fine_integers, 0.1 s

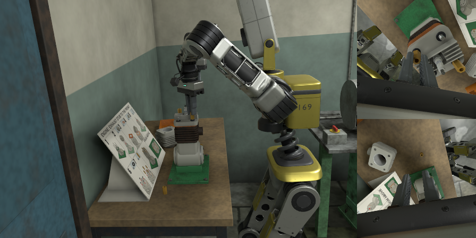R 328 -292 312, 0 0 -100, -99 17 0, 22. L 331 -8 268, 0 0 -100, 65 -76 0, 13. Base. Camera 234 1195 616, 12 -95 -30, -99 -10 -8
32839,-29222,31202,-20223,24003,37,2208,33064,-779,26775,-29430,-10958,-8,1306,0,0,0

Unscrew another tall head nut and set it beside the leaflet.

32845,-29214,31191,-20243,23986,31,2208,33063,-778,27175,-29096,-11837,-10,607,-10,-3,0
